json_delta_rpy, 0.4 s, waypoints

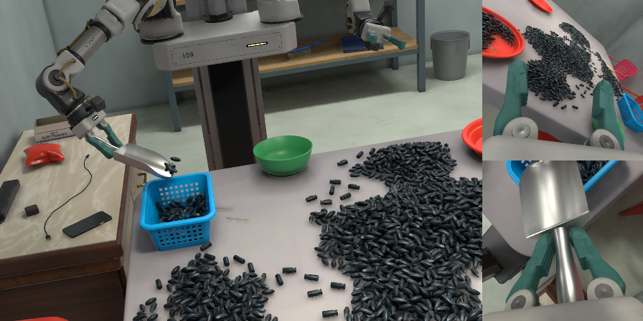R 591 -310 176, 19 51 -84, 87 -48 -10, 16. L 289 424 232, 99 10 -8, 12 -93 36, 72. Camera 1940 -99 717, -91 5 -42, 11 99 -13

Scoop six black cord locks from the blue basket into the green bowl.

{"right": {"position": {"x": 0.1, "y": -0.1, "z": 0.5}, "rotation": {"roll": 0.1, "pitch": 0.0, "yaw": 0.0}, "grip": 0.00}}
